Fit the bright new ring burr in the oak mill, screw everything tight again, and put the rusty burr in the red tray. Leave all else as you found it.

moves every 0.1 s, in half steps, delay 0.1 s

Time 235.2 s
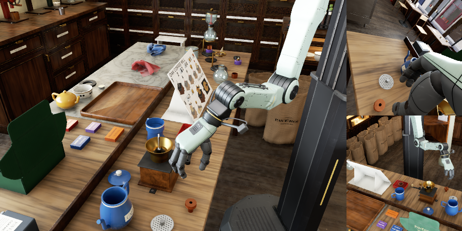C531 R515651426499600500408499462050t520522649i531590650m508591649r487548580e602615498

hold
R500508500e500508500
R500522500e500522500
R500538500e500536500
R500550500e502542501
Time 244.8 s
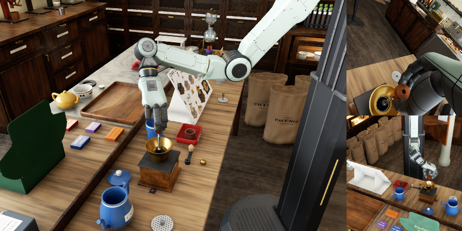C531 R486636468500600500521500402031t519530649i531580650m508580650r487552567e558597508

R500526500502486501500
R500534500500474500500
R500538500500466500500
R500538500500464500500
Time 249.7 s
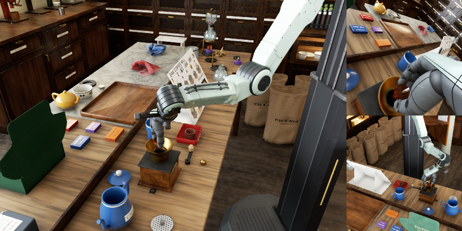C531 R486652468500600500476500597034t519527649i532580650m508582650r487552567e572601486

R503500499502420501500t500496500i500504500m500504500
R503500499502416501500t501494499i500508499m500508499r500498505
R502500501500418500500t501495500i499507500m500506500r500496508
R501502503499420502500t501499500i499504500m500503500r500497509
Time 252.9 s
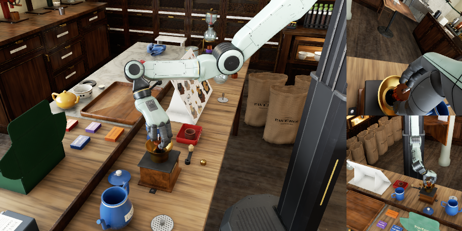C531 R486653468499600500557500418038t520527648i531583650m508584650r487549580e549588504

Rt500504500i500499500m500495500
R499500502500502500500t500504500m500495500
Rt500501500i500497499m500499499
R500500500t501506499i499493499m500497499r500500499
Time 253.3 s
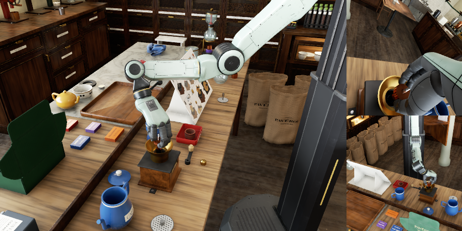C531 R486652468499600500556500417034t519529649i531583650m508581651r487549580e549588504

Rt501511497i499490498m500494497r500500496
R500500500500506500500t501512497m500493497
R499500502500534500500t501513497i499490498m500493498r500500496
R499500502500562500500r500500497
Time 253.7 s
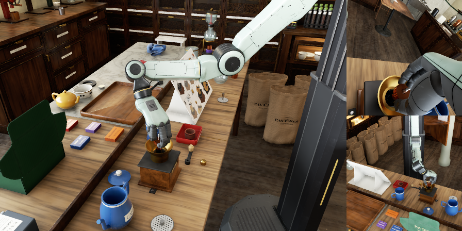C531 R486653468500600500547500412032t519530648i531581650m508580649r487549576e552591506

R501500503500578500500t501515497i498490498m500493498r500500497
R501500503499584502500r500500497
R500500500499584502500i498490497r500501497
R500500500500582500500r500501497
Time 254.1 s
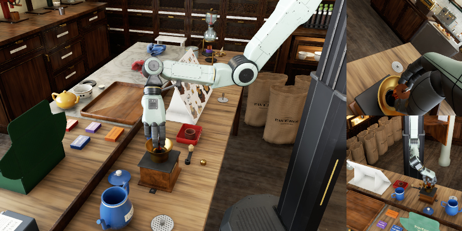C531 R486652468500600500488500401031t519530648i531580651m508580650r487549572e570604509

R500500500500578500500
R502500501499576502500t503515497r500501497
R502500501499572502500
R502500501499568502500
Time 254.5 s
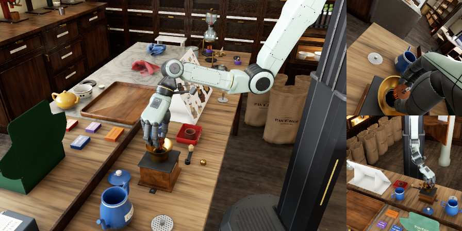C531 R486653468500600500435500424031t519529649i531580650m508580650r487550569e585612509

R500500500500566500500r500502499
R500500500502564501500
R500500500502562501500
R501500498502562501500
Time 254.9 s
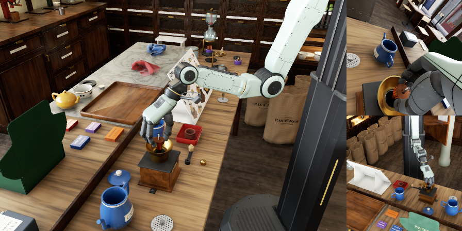C531 R486653468500600500407500463031t520529649i531580650m508579650r487552568e593614508

R501500498500562500500
R500500500499562502500
R501500498502564501500
R501500498502566501500
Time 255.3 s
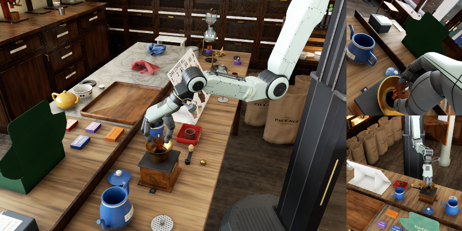C531 R486653468499600500401499510031t520529649i531580650m508579650r487552568e594614504

R501500498500568500500
R500500500501570498500
R498500499501574498500
R499500497501580498500
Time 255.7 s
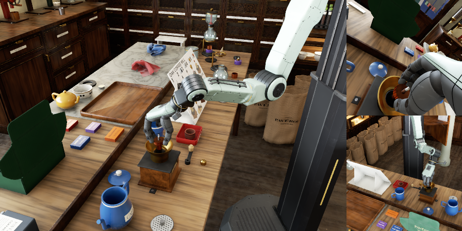C531 R486653468499600499420500560031t520529649i531580650m508579650r487552568e587611496

R499500497501584498500
R498500499501582498500
R498500499501580498500
R498500499501560498500
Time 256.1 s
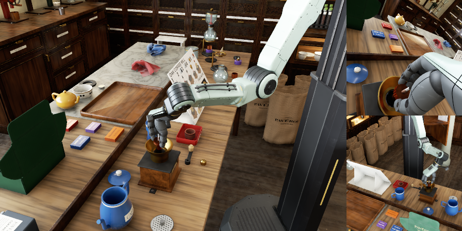C531 R486653468499600500470500595031t519529649i531580650m508579650r487552568e573602486

R498500499501528498500
hold
hold
Rt503511498i499493499m500495499
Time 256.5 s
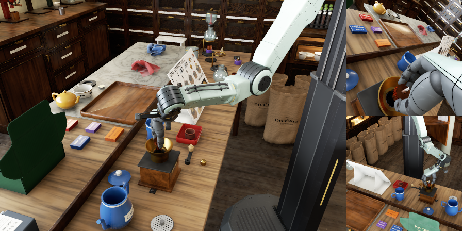C531 R486653468499600500482499598031t519529649i531580650m508579650r487552568e570599484

Rt500503500i500498500m500499500
R498500499498498499500t500499500i500501500m500501500
R498500499498492499500
R500502500501464498500t500499500m500501500
R500502500501434498500i500501500
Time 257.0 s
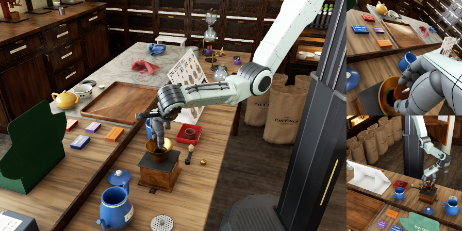C531 R486653468500600500464500593035t518527649i531581650m508582650r487552568e573601485

R503500499500420500500t500497500i500504500m500503500
R502498501499416502500t501494499i500507499m500507499r500498504
R502500501500418500500m500507499r500499506
R502502501500422500500t501499500i500504500m500504500r500499506
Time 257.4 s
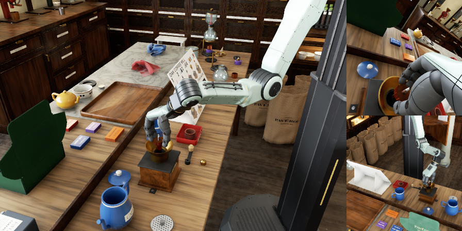C531 R486652468500600500421500561046t519522648i531587649m508587650r487551571e586610495

R500502500499424502500r500499506
R499502502499428502500r500498505
R502500501500432500500r500498505
R500500500498436499500t500501500
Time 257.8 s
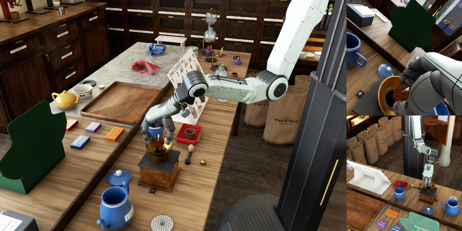C531 R486652468500600501401499510046t519523649i531589650m508588650r487549578e594614504

R500502500498438499500
R500502500498438499500r500500501
R500502500498436499500
R499500502497438501500
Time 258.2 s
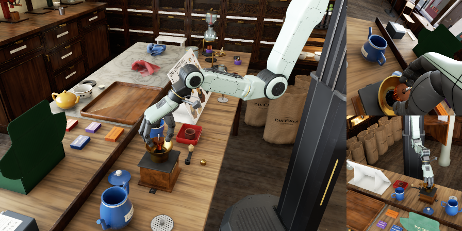C531 R486653468500600501410500457046t519524649i531589650m508588650r487549580e593614507

R499500502499438502500
R500500500500436500500
R500500500499434497500
R498500499499430497500
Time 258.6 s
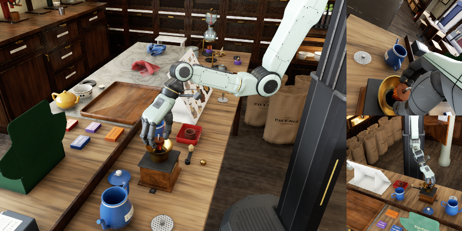C531 R486653468499600500435500424046t519524649i531589650m508588650r487549580e586612509

R500500500501426498500
R499500502501424498500
R499500502499422497500
R500500500499418497500
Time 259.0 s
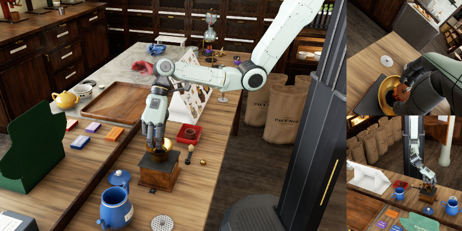C531 R486653468499600500487500401045t519524649i531589650m508588650r487549580e570605510

R500500500501416498500
R500498500501418498500
R500498500501420498500
R500498500501442498500
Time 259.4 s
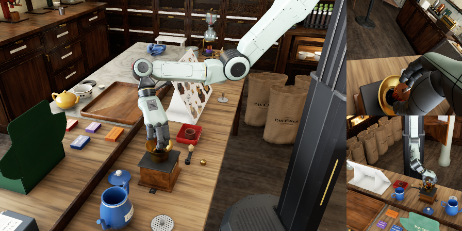C531 R486653468499600500548500412045t519524649i531589650m508588650r487549580e552591506

R503496499501474498500
R503498499
hold
Ri500499500m500499500
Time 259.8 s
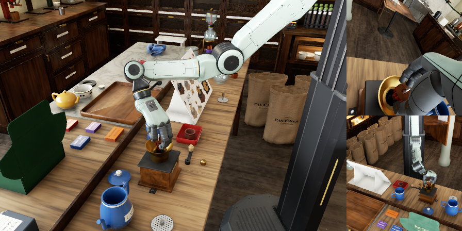C531 R486653468500600500558500418045t519524649i531589650m508588650r487549580e549588504

Rt500504500i500496500m500496500
R500500500500502500500t500505500i500495500m500495500
R500500500t500505500i500495500m500495500
Rt500504500i500495500m500495500
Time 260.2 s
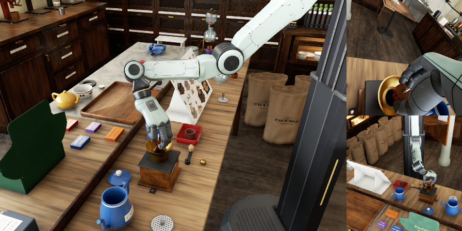C531 R486653468500600500557500418037t519528649i531584650m508584650r487549580e549588504

Rt500499500i500495500m500495500
R500500500500502500500i500498500m500498500
Rt501506499i499497499m500498499r500500499
Rt501514498i499496499m500496498r500500496
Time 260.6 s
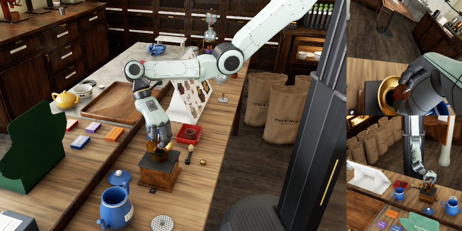C531 R486653468500600500556500417035t519527649i531581650m508581650r487549580e549588504

Rt501517496i499493498m500493497
R500500500500502500500r500500496
R500500500500522500500t501515497i499491498m500491497r500500497
R500500500500552500500r500500497
